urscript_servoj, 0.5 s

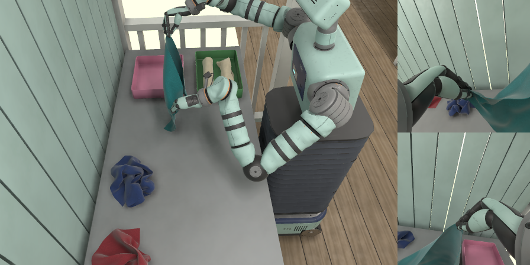R joints 91 50 -40 103 86 -108 125, 583 -86 432, 35 43 -83, 92 -34 20, 0, tips 8 36 104, 16 36 103, 3 41 106. L joints 50 27 -25 120 41 -118 121, 568 119 256, 53 -32 -78, -78 -53 -32, 0, tips 12 -32 106, 18 -42 105, 3 -40 106. Torso joints 238. Base. Camera 483 920 1067, 0 -65 -76, -100 2 -2
servoj([1.5963, 0.8792, -0.6992, 1.7933, 1.5093, -1.8917, 2.1812]) # right
rq_move(255) # right
set_thumb([0.008, 0.036, 0.104]) # right
set_index([0.016, 0.036, 0.103]) # right
set_middle([0.003, 0.041, 0.106]) # right
servoj([0.8710, 0.4754, -0.4298, 2.1029, 0.7136, -2.0596, 2.1093]) # left
rq_move(255) # left
set_thumb([0.012, -0.032, 0.106]) # left
set_index([0.018, -0.042, 0.105]) # left
set_middle([0.003, -0.040, 0.106]) # left
set_torso([0.238])
set_base([0.000, 0.000, 0.0000])

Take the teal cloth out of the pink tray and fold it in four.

servoj([1.4482, 0.9720, -0.6052, 1.9394, 1.4974, -1.7527, 1.9845]) # right
set_thumb([0.014, 0.048, 0.100]) # right
set_index([0.017, 0.031, 0.102]) # right
set_middle([0.004, 0.036, 0.104]) # right
servoj([1.0133, 0.5970, -0.3160, 2.1352, 1.1382, -2.2885, 1.9275]) # left
set_thumb([0.014, -0.050, 0.100]) # left
set_index([0.017, -0.033, 0.102]) # left
set_middle([0.004, -0.035, 0.103]) # left
